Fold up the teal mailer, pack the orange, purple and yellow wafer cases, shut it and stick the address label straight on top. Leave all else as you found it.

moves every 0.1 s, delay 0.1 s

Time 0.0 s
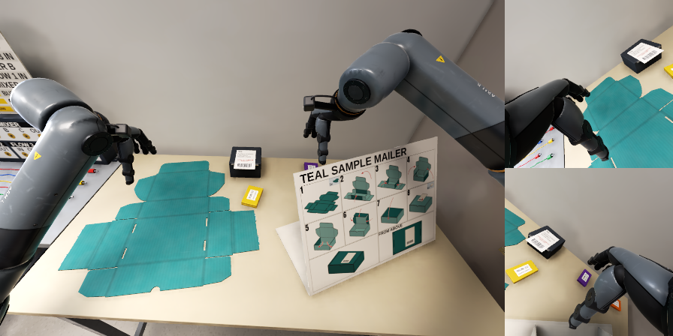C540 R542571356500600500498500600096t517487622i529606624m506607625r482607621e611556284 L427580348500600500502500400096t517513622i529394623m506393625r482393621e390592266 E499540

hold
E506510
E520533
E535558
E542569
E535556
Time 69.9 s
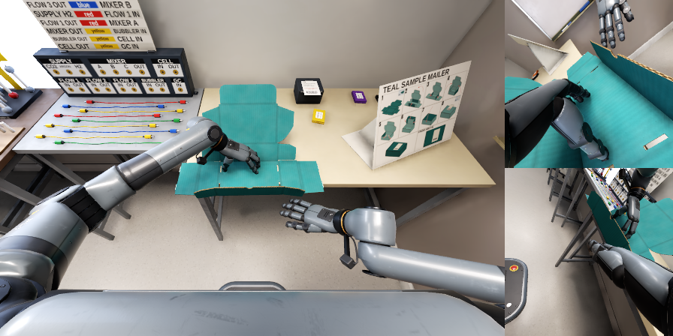C555 R549652299507600495421508561028t558603574i533642597m506653601r478644597e628556244 L489651355503600502400503499096t517513621i529396624m506395625r482394621e411593288 E500555

R531496525494484493500 Lt500493501
R525499533496483495500
R516500540498482498500
R508500544499482499500 Lt500493502
R501499546499482500500
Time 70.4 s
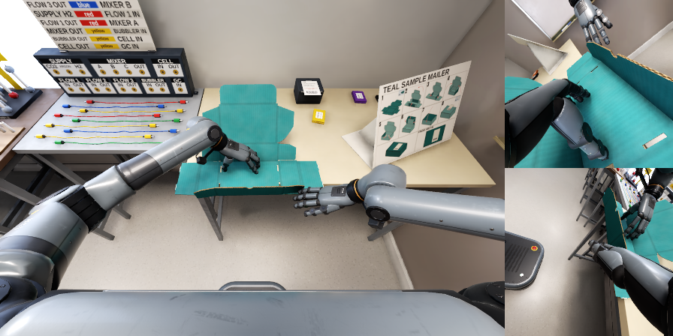C555 R561650315517598495407518532028t558603574i533642597m506653601r478644597e626551258 L489651356503600502400503499096t517513621i529396624m506394625r482394621e411593288 E500555

R494498549499482500500
R486498552499482500500
R479498551500484500500 Lt501493502
R471498543500489500500r500501499e477517538
R467497529500494500500
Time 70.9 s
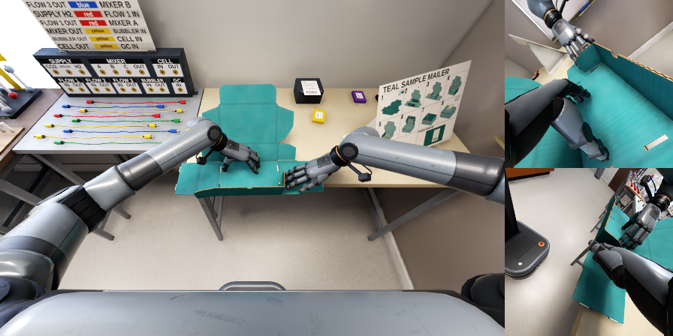C555 R552648340517599499402517502028t558603574i533642597m506652602r478644597e617562278 L489651355504600502400504499096t517514621i529396624m506395625r482394621e411593287 E500555

R467499507
R476501494 Lt500493501m500507502
R499501504500500500500i500502498
R519501517
R524501517
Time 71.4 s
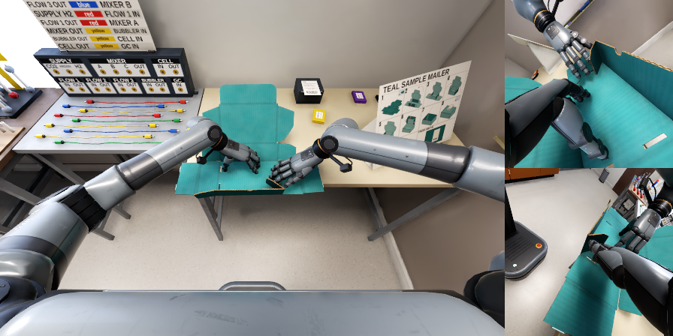C555 R545647342518598500402518500028t558603574i533643596m506653601r478644597e614564283 L489651356503600502400503499096t517512621i529396624m506393624r482394621e411593288 E500555

R522502509
R518502504i500499500 Lt500493502m500509503
R518503501
R522504499499502500500
R530505497499504500500
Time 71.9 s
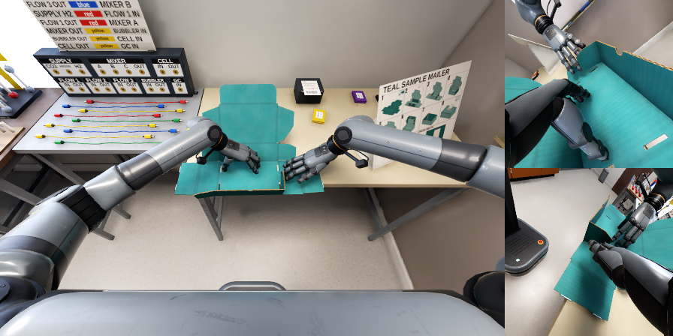C555 R556647344517599500401517501028t558603574i533642596m506654600r478644597e616563280 L489651355504600502400504499096t517514621i529396624m506395625r482394621e411593288 E500555

R540506495500506500500m500499501
R543506501500507499500i500500501e510489485 Lt500493501m500508502
R533506520499507499500
R519504539499507500500
R507504547499506500500 Lt501493502
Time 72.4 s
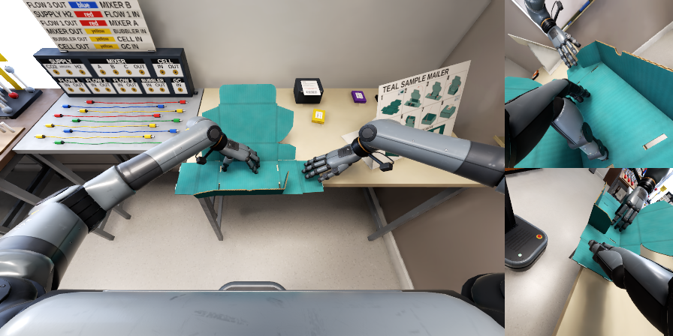C555 R575649348517599498402517513028t558603574i533643597m506653601r478644597e620559274 L488651356503600502400503499096t516513621i529396624m506394625r482394621e411593288 E500555

R501504547500506499500
R496504545500505499500
R490505540500504500500
R480505532500501500500e475507526
R473504521500498499500
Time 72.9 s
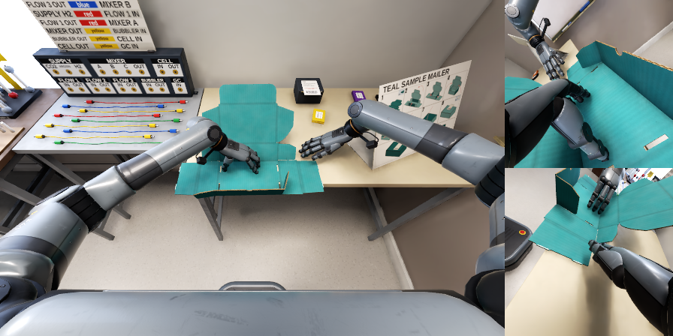C555 R571650370516599495404517521028t558603574i533642597m506653601r478644597e605568291 L489651355504600502400504499096t517514621i529396624m506395624r482394621e411593288 E500555

R472503504501494499500 Lt500493501
R473501488500492500500i500502498
R480496478500492500500i500502498
R482491475500492500500 Lt500493502m500508502
R481487476500493500500i500502498
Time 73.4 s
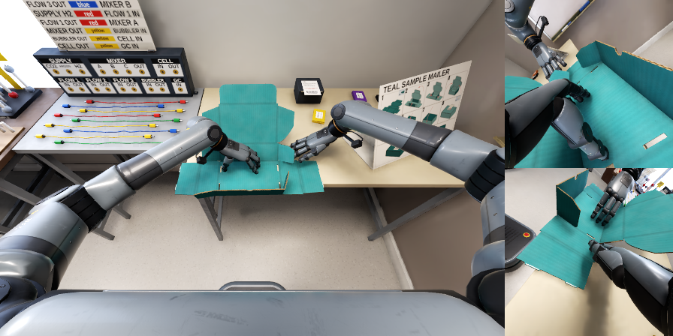C555 R560649364518598498402518510028t558603574i533643597m506653601r478644597e605568291 L489651355503600502400503499096t517513621i529396624m506394624r482394621e411593288 E500555

R476485480499494501500
R471491484499494501500
R468499492499495500500i500501499m500501500e494499507
R467509505m500501499
R477511512
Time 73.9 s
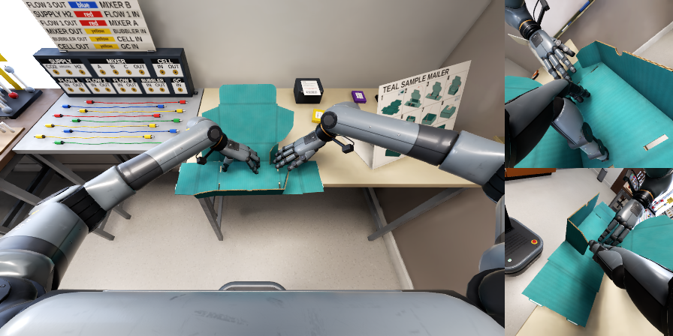C555 R544644356518598500402518500030t558603574i534645595m506653601r478644598e606565291 L489651356503600502400503499096t517514621i529396624m506395624r482394621e411593288 E500555

R501503502 Lt501493501m500507503
R521494492m500499500
R526495493m500499500
R523500500m500504495
R518502505 Lt501494502m500509502
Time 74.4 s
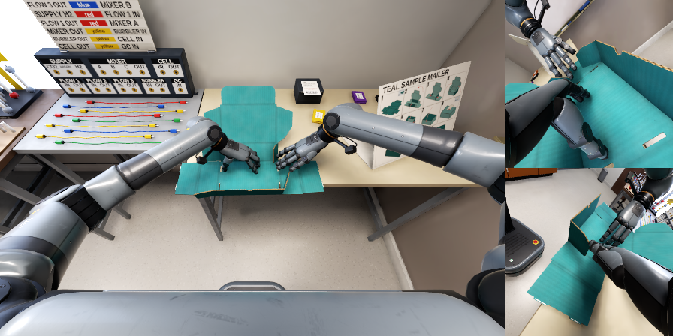C555 R550643354517598500402517500026t558603574i534645595m506647608r478644597e610564288 L488651356503600502400503499096t517512621i529396624m506393625r482394621e411593288 E500555

R517505503499502501500
R521507497500505502500 Lm500509502
R526509490500508504500
R529511482500512507500m500499500e521490470 L495520498t500493502
R529513477501515509500 Lt500493501
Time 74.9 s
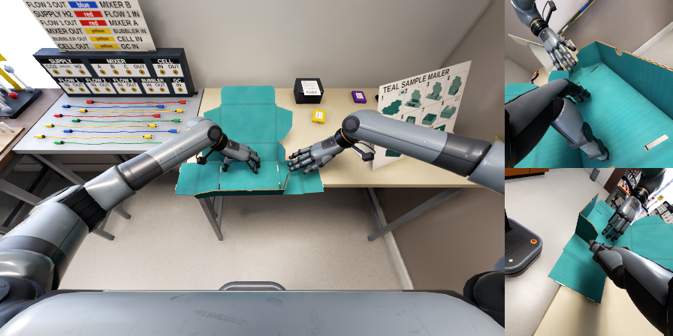C555 R562646350512599499401512509028t558603574i534645594m506650605r478644597e615563280 L489651355504600502400504499096t517514621i529396624m506395624r482394621e411593288 E500555

R529514475501516509500m500503495 Lm500507502
R524513478501514507500
R514508489500508504500 Lt500493502
hold
Lt501493502
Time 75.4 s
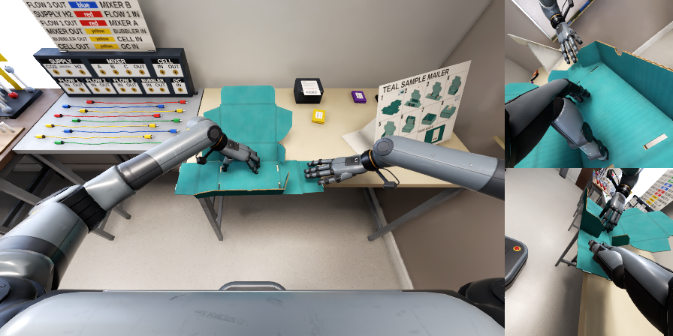C555 R573650339500600500405500531028t558603574i534645594m506650606r478644597e624557264 L489651356503600502400503499096t517514621i529396624m506394624r482394621e411593288 E500555

hold
Rm500499500 Lm500507503
Rm500503496
L496521499
hold
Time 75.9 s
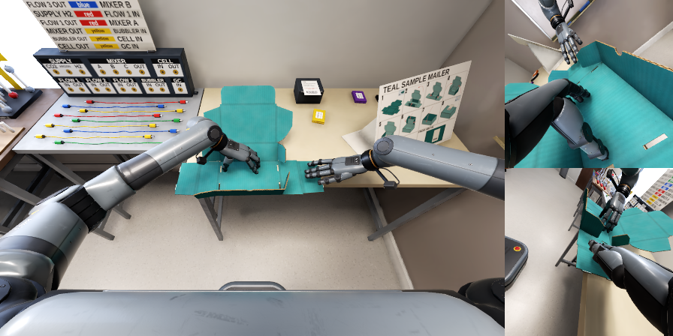C555 R573650339500600500405500531027t558603574i534645594m506648607r478644597e624557264 L489651356503600502400503499096t517513621i529396624m506394625r482394621e411593288 E500555

hold
hold
hold
hold
hold
Lt500494501
Lm500508502
hold
Lt500494501
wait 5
Rm500499500
Rm500503496
Rm500504495
hold
hold
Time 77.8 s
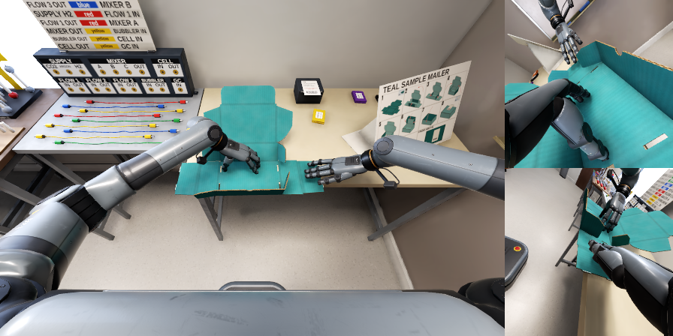C555 R573650339500600500405500531028t558603574i534645594m506649606r478644597e624557265 L489651356503600502400503499096t517513621i529396624m506394624r482394621e411593288 E500555

hold
hold
hold
Rm500499500
Rm500503496
Rm500504495
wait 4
Lt499493501
hold
Rm500499500
R500503503m500503496 Lm500509502
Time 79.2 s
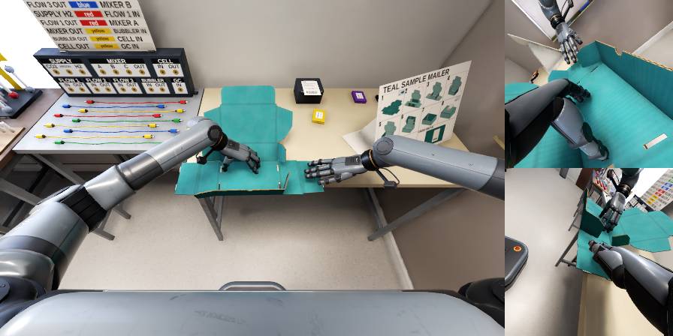C555 R573650339500600500405500531027t558603574i534645594m506649607r478644597e624557265 L489651356503600502400503499096t517513621i529396624m506394624r482394621e411593288 E500555

R498507492501505501500m500504495
R496512478502513503500
R494515469503517505500
R493515467504517505500 L496520498
R494513474503514504500
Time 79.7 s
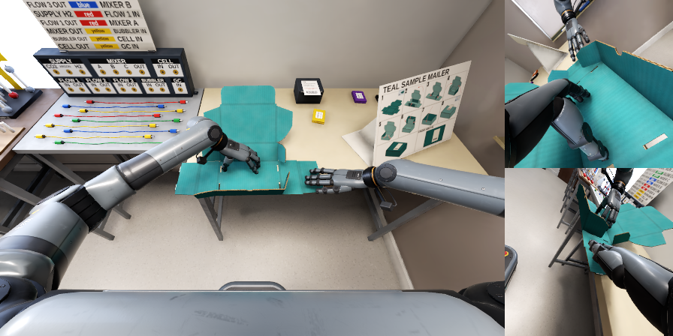C555 R571655328496600504413494548028t558603574i534645594m506650606r478644597e626553258 L489651356503600502400503499096t517513621i529396624m506394624r482394621e411593288 E500555

R493509483502509503500
R494508488502507503500m500499500 Lt500493502
R493507489502506503500m500503496 Lm500510503
R493507488501506503500m500504495
R494508487502508502500m500505493
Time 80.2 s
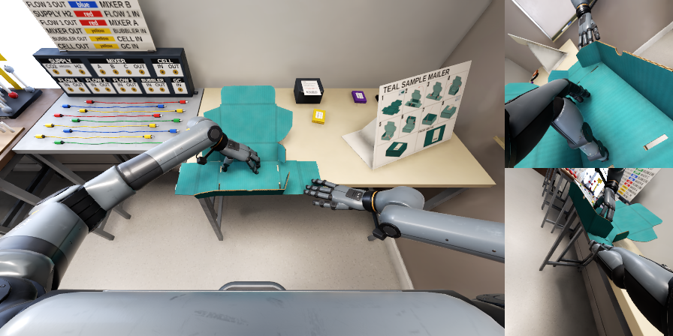C555 R567658318491599510422487561027t558603574i534645594m506648607r478644597e628554247 L489651355503600502400503499096t516514621i529396624m506395624r482394621e411593288 E500555

R494510485502510502500e495535451
R495511482502511503500e489535449
R492512480503512504500m500502497e480539441
R489515476503515504500m500502497e467544430
R488518478504517503500m500504495e452547430
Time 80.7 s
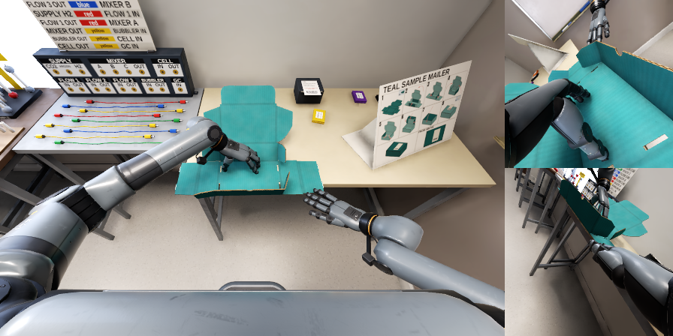C555 R562663306486597518440477577028t558603574i534645594m506650605r478644597e619577213 L489651355504600502400504499096t517514621i529396624m506395625r482394621e411593287 E500555

R487523484504518503500
R487524501503515502500
R488521521502511501500m500502497
R493506528m500502497 Lm500509502
R499486522500498500500
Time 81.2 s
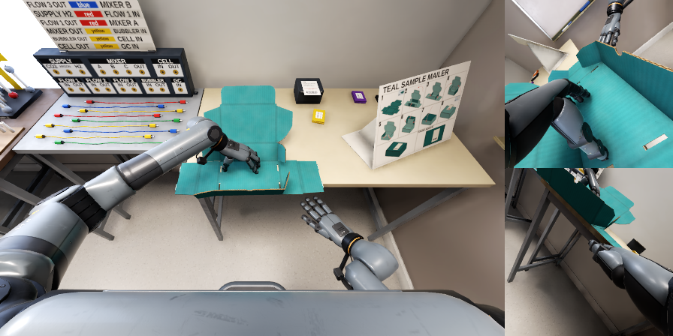C555 R557673307488596526460471587029t558603574i534645594m506652603r478644597e597596197 L489651356504600502400504499096t516513621i529396624m506394625r482394621e411593288 E500555

R503474516499491500500m500502497 Lt501493501
R505473514499486500500m500503496
R504477515498483499500i500499500
R503482516498481499500i500500499
R502485516498482499500i500503496
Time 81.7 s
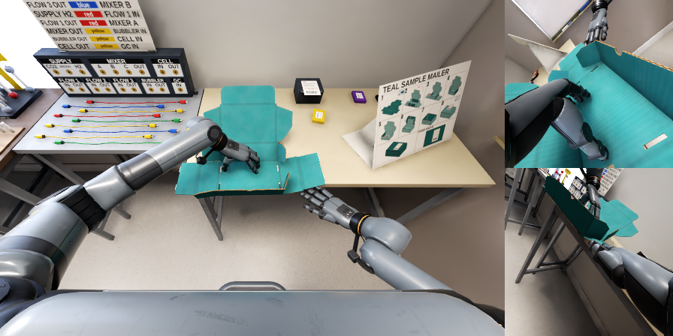C555 R558660314484596522442473577026t558603574i533640599m506651604r478644597e615585213 L489651356503600502400503499096t517513621i529396624m506394624r482394621e411593288 E500555

R501488515497483499500i500502497
R500490514497486499500i500504496m500502497
R500493513498490500500i500503497
R501495511499493500500
R502496511499494500500i501505494m500504495
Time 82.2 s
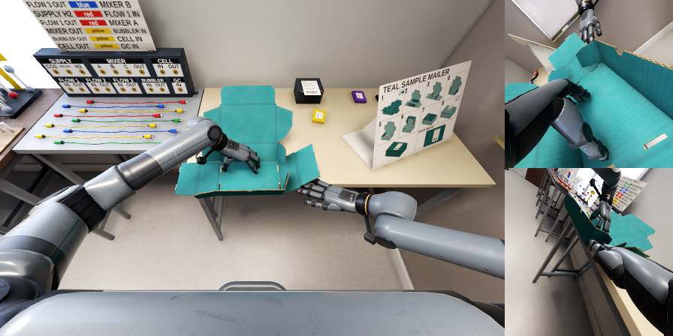C555 R559655319482597514422477558026t558603574i533640599m506651605r478644597e628557246 L489651356503600502400503499096t517513621i529396624m506394624r482394621e411593288 E500555

R499497510499494500500
R500496510499494500500i501505494
R500496512499493500500i501505494
R499495515499491500500 Lm500510503
R497495515498489499500m500502497
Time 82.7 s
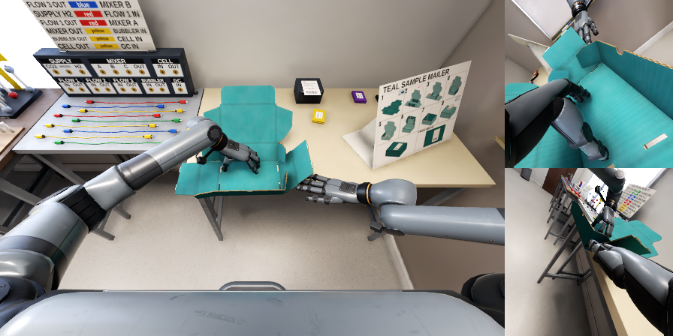C555 R559653323482598512415479549029t558603574i533643596m506653602r478644597e626548258 L489651356503600502400503499096t517513621i529396624m506394624r482394621e411593288 E500555

R495495517498486499500i500503496
R493494520498483499500i500503496 Lm500510502
R490494522498482498500m500502497
R487494523498482497500i500502497m500502497e480494535
R481496523498483497500m500502497e480501532 Lt500493502
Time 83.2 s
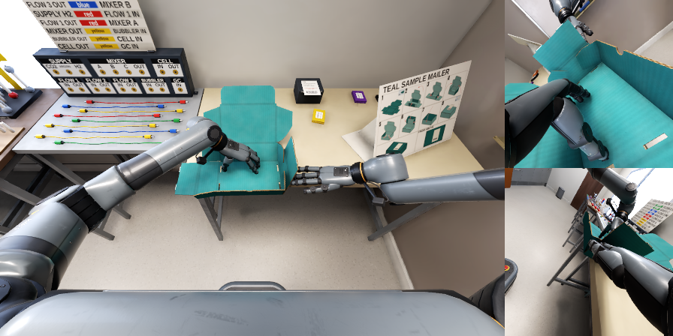C555 R556649331483598505404482523029t558603574i534645594m506652603r478644597e619540277 L489651355503600502400503499096t517513621i529396624m506394624r482394621e411593288 E500555

R475499521499484497500i500499500m500502498e482506527
R488501511499493498500i500497504
R511504498499504500500
R522506492500509501500m500503496
R520509491500509502500m500503496
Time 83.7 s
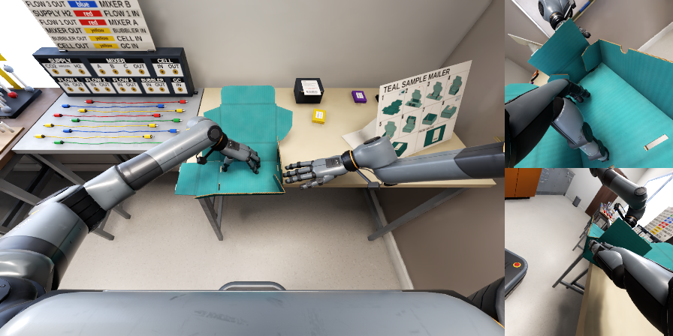C555 R555648334485599502402485513028t558603574i533643596m506652603r478644597e616541281 L489651355503600502400503499096t517514621i529396624m506395624r482394621e411593288 E500555

R515511494500508502500m500503496
R511512495500507501500m500503495
R511511496500506501500m500503495
R512511496500506501500m500504493
R525508494500504501500m500503496
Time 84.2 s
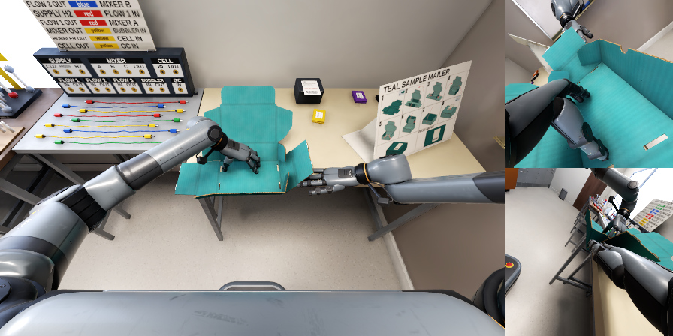C555 R562653330482598505405482526028t558603574i533643596m506652602r478644597e621545274 L489651355503600502400503499096t517513621i529396624m506395624r482394621e411593288 E500555

R541504493500502502500m500502497 Lm500509503
R550498494m500502497
R549491497499499500500m500502497
R535476504499497498500m500502497
R518460513498495497500
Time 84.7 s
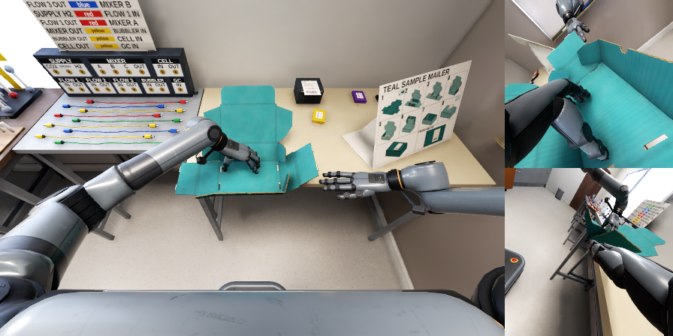C555 R585648326481598506405480526028t558603574i533643596m506652603r478644597e624541265 L489651356504600502400504499096t517513621i529396624m506395625r482394621e411593288 E500555

R508451518498494496500m500502497
R505449519498494496500
R503465514498496497500m500504496
R501487508
Lm500509502
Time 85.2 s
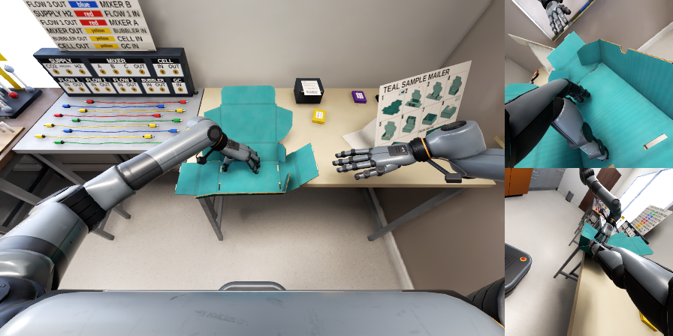C555 R588628332487599503403486518029t558603574i533643596m506653602r478644597e624533261 L489651356504600502400504499096t517513621i529396624m506394625r482394621e411593288 E500555

Rm500499500
hold
Rm500499501
hold
hold
R500501504
hold
hold
Lm500509502
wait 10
Rt509494503i499496505m500498502
Rt522470518i498485514m500489510r501495505
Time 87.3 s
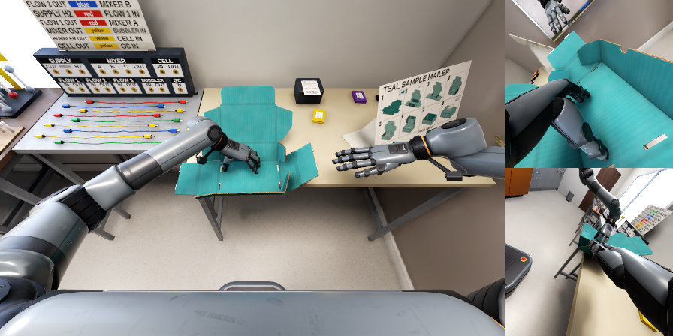C555 R588628332486599503403486518029t558603574i533643596m506653601r478644597e624533261 L489651356503600502400503499096t517513621i529396624m506394625r482394621e411593288 E500555

Rt516441537i497476521m500476518r502485514
Rt484417545i497470521m500467517r502477518
Rt443416533i498479513m500472513r503473517
Rt448441514i498486507m500481506r502484509
Rt464467499m500488503r501486506
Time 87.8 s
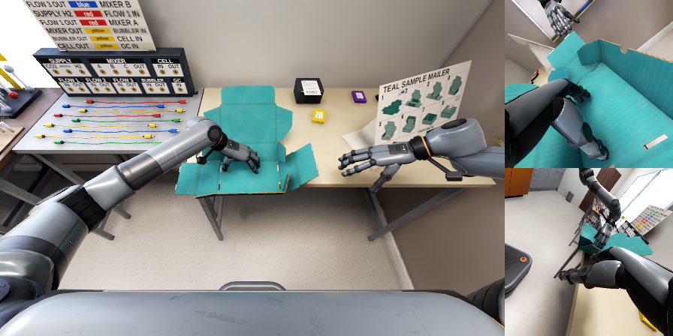C555 R588628332486599503403486518088t542509626i529610622m506616623r481617617e624533261 L489651356503600502400503499096t517513621i529396624m506394625r482394621e411593288 E500555

Rt485486496
hold
Rr500498500
hold
hold
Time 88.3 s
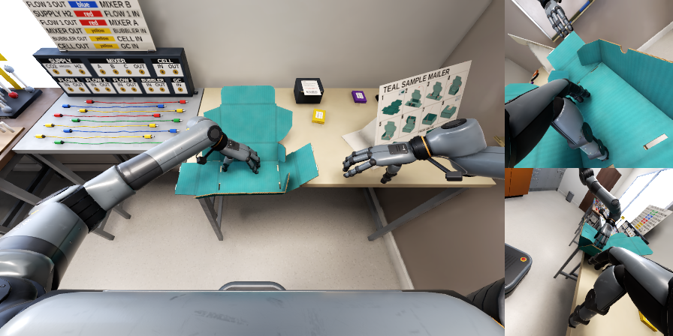C555 R588628332486599503403486518096t517487622i529606623m506607625r482607621e624533261 L489651356503600502400503499096t517513621i529396624m506394625r482394621e411593288 E500555

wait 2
R480496509499498498500t500502501i500498501m500498500r500498500 L496516499m500509502
R460489516499497496500m500497500 L496511499
R452485519499497496500i500498501r500498500 L496506499
R453485517499497496500t499502501i500498501m500498500r500498500 L496499498
R453485515500497496500 L496482492498496502500t501495501
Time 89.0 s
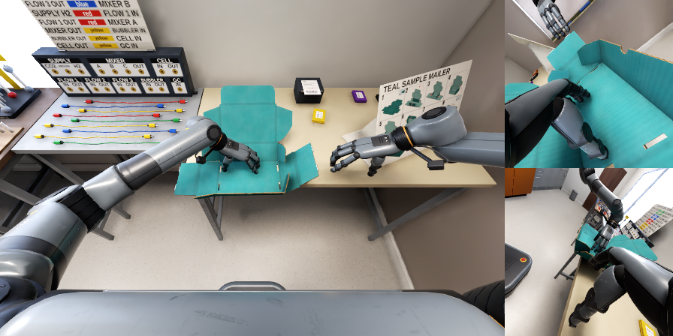C555 R575624336491600501402491515096t517489622i529605624m506605625r482605621e622531265 L488650354503600501400503499096t517512622i529396624m506394625r482394621e410593286 E500555

R454485513500497496500t500502501i500498501m500498500r500498500 L496464487498491503500t501500501
R454484513500498495500t500504501m500499500 L495455484499489503500t500503500m500495499
R454486512500498496500t500508502i500496501m500498500r500498500 L492457484499489502500t500504500m500492498
R454493508500498498500t500503501i500499500m500500499r500498500 L477473488498491502500
R454500504500498500500t500508502i500498501m500498500r500497500e481495525 L460489492498493502500
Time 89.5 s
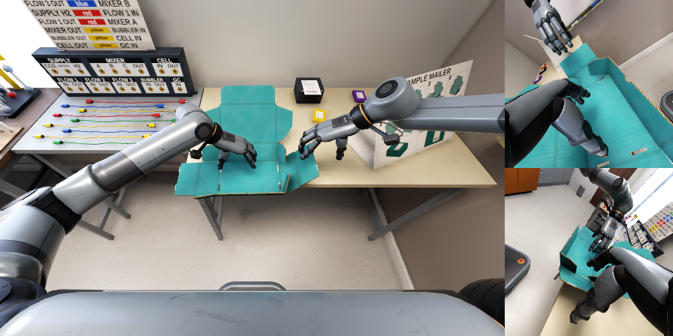C555 R548615344500600500401500510089t517495624i528598626m506602625r482602621e612527281 L485631347499600499402499482096t517511623i529396624m506397625r482394621e399587281 E500555

R454503502t500499499i500503498m500498500 L452497493499494503500
R455503501500499501500t500501500i500503499r500497500 L450498492499494503500m500499500
R455503500500499502500t500512501i500496501m500495500 L450497491499494503500
R456505500501499502500t500500499i500498499m500496500r500498500 L452497490499494503500
R459513501501499501500t500502500i500497500m500499500 L455500485499494503500
